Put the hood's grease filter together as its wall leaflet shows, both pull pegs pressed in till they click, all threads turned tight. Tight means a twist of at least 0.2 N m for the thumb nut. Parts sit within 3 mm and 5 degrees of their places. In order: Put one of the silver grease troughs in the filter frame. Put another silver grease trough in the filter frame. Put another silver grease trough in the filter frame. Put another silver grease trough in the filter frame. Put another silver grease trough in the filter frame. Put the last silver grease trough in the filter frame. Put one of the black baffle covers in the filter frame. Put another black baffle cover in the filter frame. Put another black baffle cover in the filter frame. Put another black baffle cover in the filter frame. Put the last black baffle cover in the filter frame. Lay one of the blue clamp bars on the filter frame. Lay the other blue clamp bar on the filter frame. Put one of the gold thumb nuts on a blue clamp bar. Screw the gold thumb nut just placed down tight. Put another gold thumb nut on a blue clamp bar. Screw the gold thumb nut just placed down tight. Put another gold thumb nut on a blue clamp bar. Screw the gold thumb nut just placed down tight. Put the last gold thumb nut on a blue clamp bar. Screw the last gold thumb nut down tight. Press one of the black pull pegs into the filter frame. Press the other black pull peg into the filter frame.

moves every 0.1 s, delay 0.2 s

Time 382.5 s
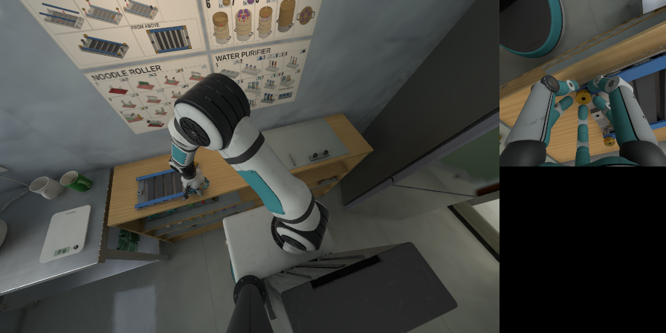C560 R438697332500600500437500578036t500474647i525492647m515521647r485522647l476492647e488550302

R501499500500448500500
R501499500500448500500
R501499499500448500500
R501499499500448500500
R501499499500447500500
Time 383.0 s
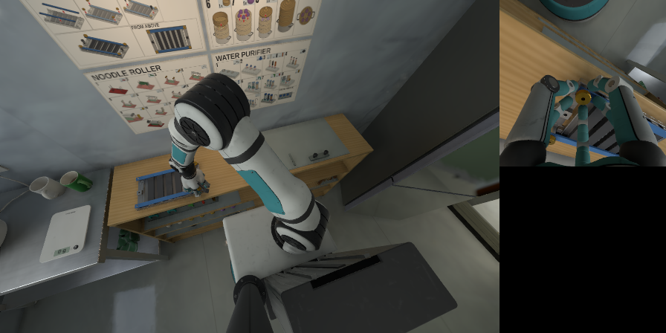C560 R438697332500600500400500492036t500474647i525492647m515521647r485522647l476492647e488550302

R501499500500447500500
R501499500500448500500
R501499500500448500500
R501499499501448500500
R501499499501448501500
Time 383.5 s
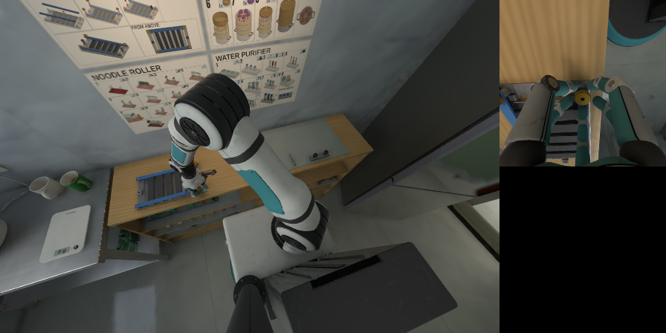C560 R438697333500600500442500418036t500474647i525492647m515521647r485522647l476492647e488551302

R501498499500448501500
R502498500500447500500t500502500i498501500m498498500r501498500l502501500
R501499500500447500500t500505500i495502500m497495500r503495500l505502500
R501499499500449500500t500505500i494502500m497495500
R501499499500464500500t500505500i494502500m496495500r503495500l506501500
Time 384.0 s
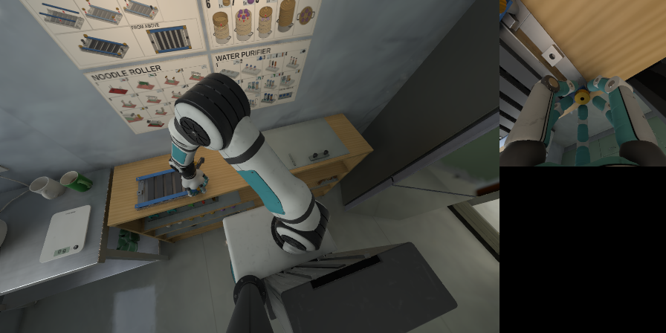C560 R438697333500600500545500411032t500476647i523493647m514519647r486520647l477493647e488550302

R501499499500484500500t500505500i494502500m496495500r504495500l506501500
Rt500505500i494502500m496495500r504495500l506502500
Rt500500499i499500499m499499499r504495499l501500499
Rt500505497i492502495m495493495r504494496l508503495
R502500500500515500500t500510494i485504491m491487491r508489492l515505491
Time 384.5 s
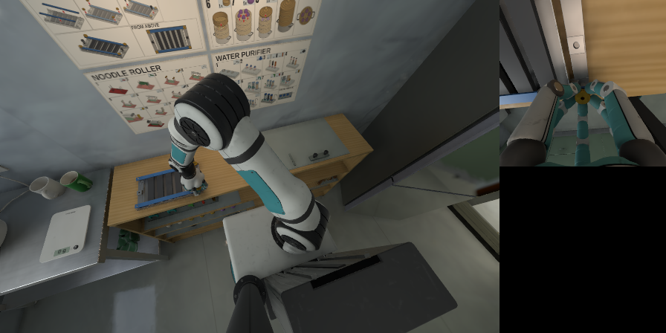C560 R438697332500600500571500430022t500481648i518494648m511515649r489515648l481494648e488550302

R501500500500537500500t500515492i480507488m488483488r511485488l520507488
R501499500500549500500
R501499500501552500500l520505489
R502499499501552500500r510484489
R502499499500553500500
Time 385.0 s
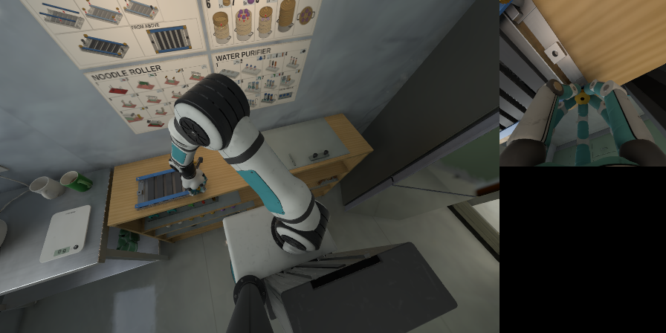C560 R438697333500600500525500403019t500482646i517494647m510514647r490515647l482495647e488551302

R502499500500553500500
R502499500500552500500
R502499499500552500500
R502499499500553500500
R502499500500553500500
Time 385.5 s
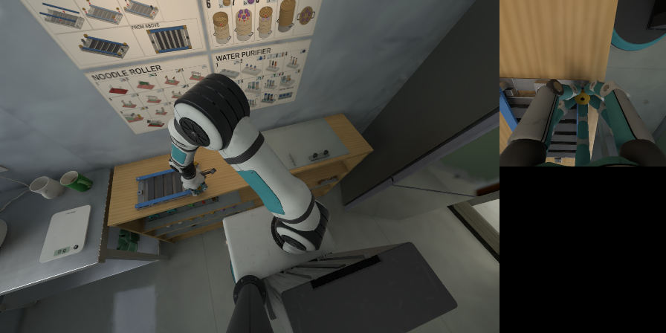C560 R438697333500600500427500432019t500482646i517494647m510514647r490515647l483494647e488551302

R502499500500552500500
R502499499500552500500
R502499499500552500500r509483489l519506489
R502499500500553500500
R502499500500553500500i482508490
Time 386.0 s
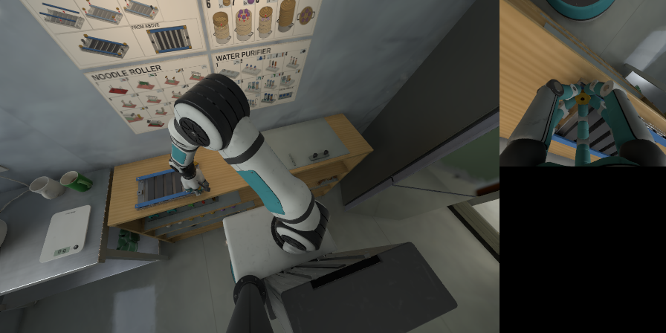C560 R438697332500600500402500522019t500482646i517494647m510514647r490515647l483494647e488551302

R502499499500552500500
R502499499500552500500
R502499499500553500500
R502499499500553500500
R502499499500552500500
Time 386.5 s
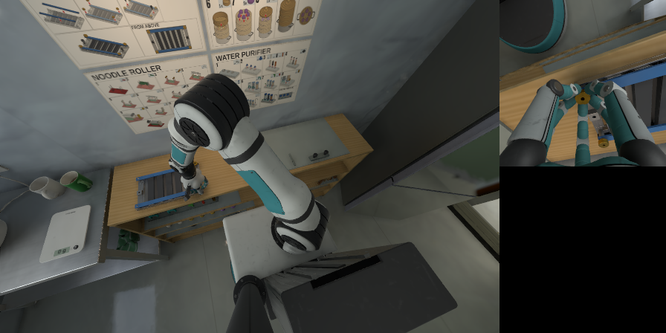C560 R438697332500600500464500593019t500482646i517495647m510514647r490514647l483494647e488551302

R502499499500552500500
R502499499500552500500
R502499499500552500500
R502499499500553500500
R502499499500553500500
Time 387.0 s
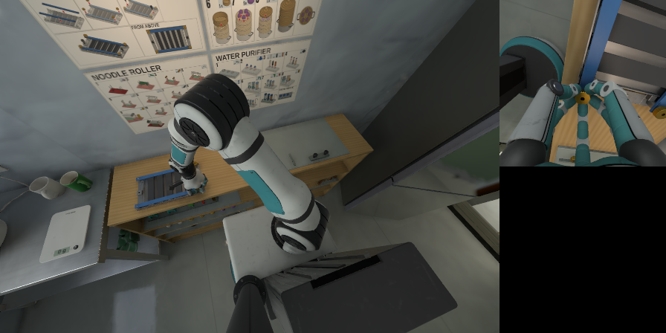C560 R438698332500600500556500583019t500482646i517495647m510514647r490514647l483494647e488551302

R502499499500552500500i481507489m490483489l519507489
R502499499500552500500t500509496i486505493m493488493r506488493l513505493
R502499499500553500500t500503499i496502498m498496498r502496498l504501498
R502499499500551500500t500500499i501500500m500501500r500501500l500499500
R501499499500535500500t500500499l500499500
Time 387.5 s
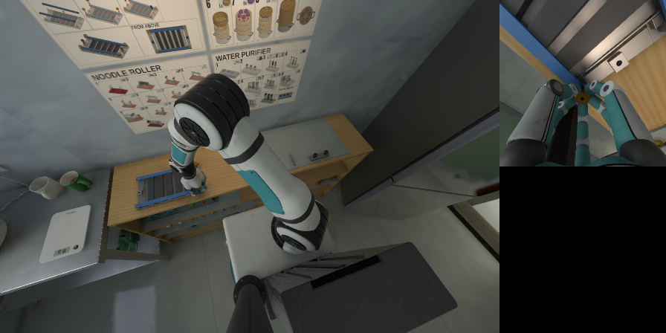C560 R438697332500600500600500499020t500481647i518494647m511514647r490514647l482494647e488551302

Rt500500499m500501500r499501500l500500499
R501500500500503500500t500500499i501500500m500501500l499500500
Rt500497499i503500499m501503499r497502499l497499499
Rt500493500i507498499m504506499r496505500l493498499
Rt500493500i506498499l494498499
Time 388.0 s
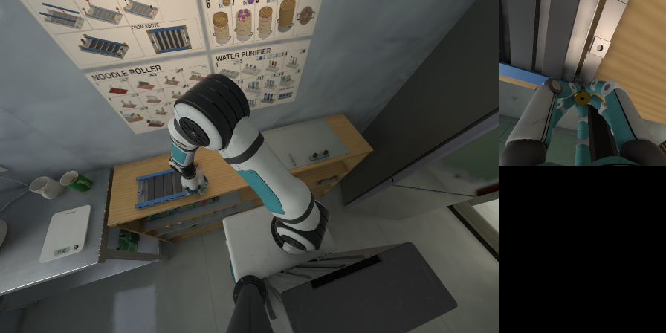C560 R438698333500600500595500468025t500479646i520494647m512516647r488516647l480493647e488551302

R501498499500490501500t500497501i503499500l496499500
R501498499500470501500m501501500l499500500
R501499499500454500500
R501499500501448500500
R501499500500447500500
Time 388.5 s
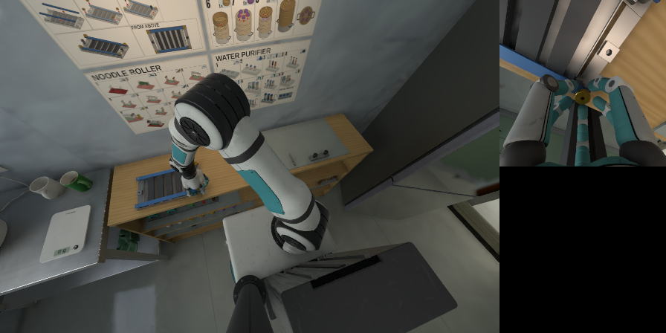C560 R438698332500600500600500507036t500474647i525492647m515521646r485521647l475492646e488551302

R501499499500448500500
R501499499500448500500
R501499499500447500500
R501499500500448500500
R501499500500448500500
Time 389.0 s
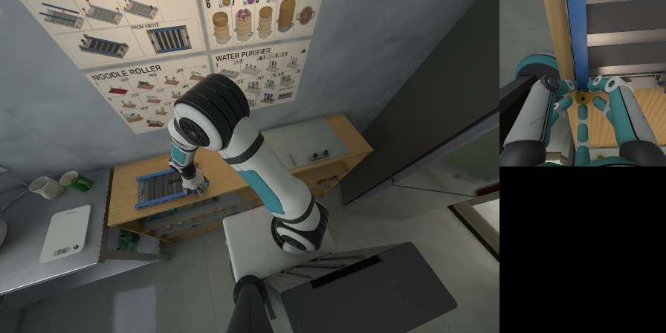C560 R438698332500600500559500581036t500474647i525492647m515521646r485521647l475492646e488551302

R501498500500448500500
R501498499500448500500
R501499499499447500500
R501499499499447500500
R501499500500448501500
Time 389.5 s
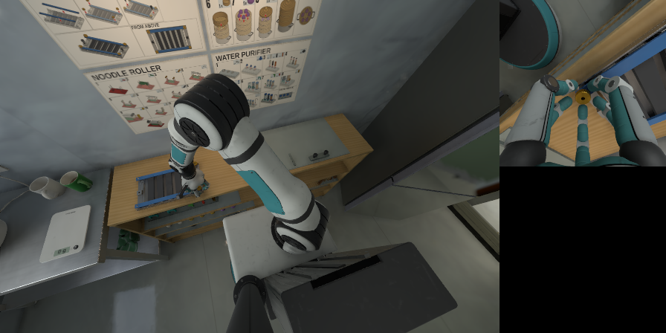C560 R438697332500600500466500594036t500474647i525492647m515521646r485521647l475492646e488551302

R501499500500448501500
R501499499500448500500
R501499499500448500500
R501499499500448500500
R502499500501448500500
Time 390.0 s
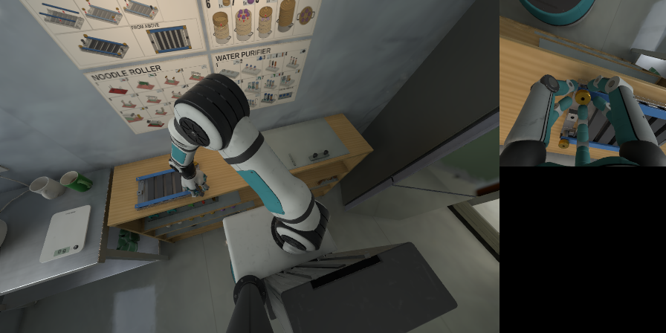C560 R438697332500600500403500525036t500474647i525492647m515521646r485521647l475492646e488551302

R501499500501447500500
R501499499500447500500
R501499499500448500500
R501499499500448500500
R501498499500448500500
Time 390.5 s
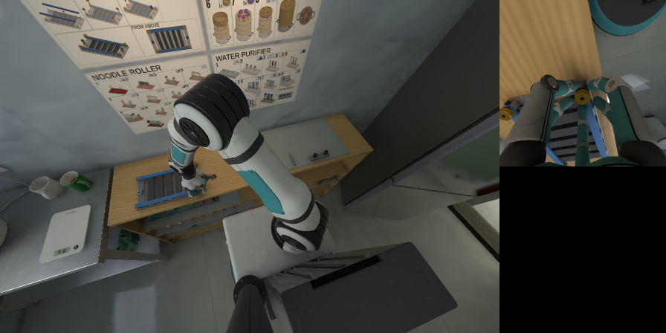C560 R438697332500600500432500427036t500474647i525492647m515521646r485521647l475492646e488551302

R501499500500448500500
R501499500500448500500
R501499500500447500500t500502500i498500500r501498500
R501498499500447501500t500505500i495501500m498497501r503496500l504501501
R502499499500448501500t500506500i495501500m498496501r503495500
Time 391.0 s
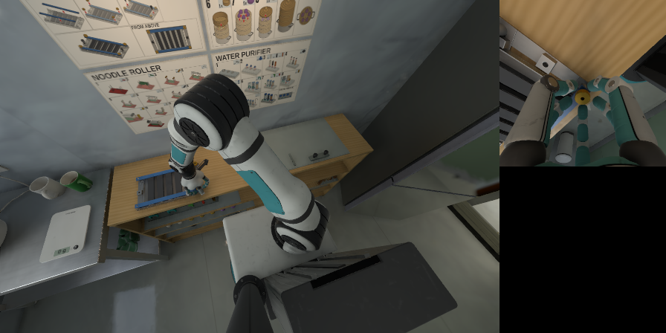C560 R438697332500600500513500401036t500474647i525492647m515521646r485521647l475492646e488551302

R502499499500460500500t500506500i495502500m497496500r504495500l505501500
R501499500500480500500t500506499i494502499m496495499r504495499l506502499
Rt500501499m496495499r504495499l506502499
Ri499500500m497495500r501499500l505502500
Rt500503498i496501498m498497498r503496497l503501498
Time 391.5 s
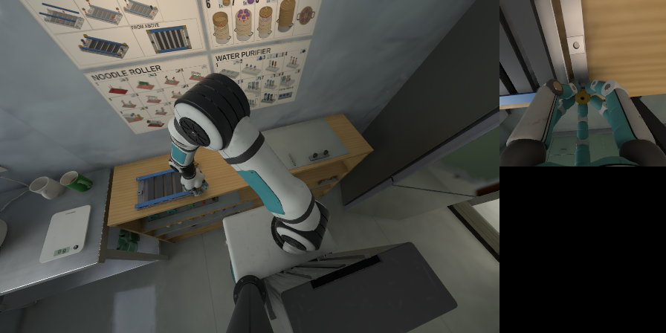C560 R438697333500600500571500430023t500481647i518494647m511516647r489516648l481494647e488550302

R501499499500512500500t500509496i489503494m494492494r507490493l509503494
R501500499500532500500t500514494i482506490m490487490r511485490l515505490
R501499499500547500500t500514493i481507489m489486490r511484489l517506490
R501499499500552500500l516505491
R501499499500552500500
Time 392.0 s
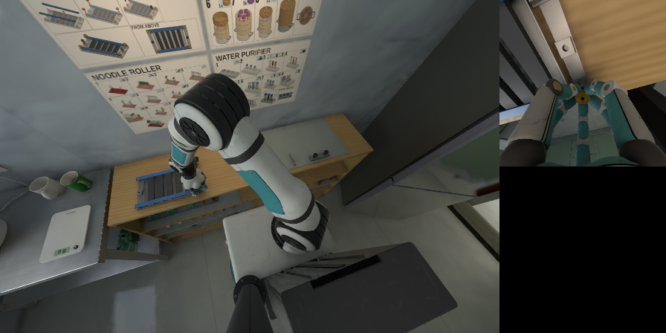C560 R438697332500600500538500407020t500482646i517494646m511514646r490515646l483494646e488551302

R501499499500552500500
R501499499500553500500r510483489
R501499499500553500500
R501499499500552500500
R501499500500552500500
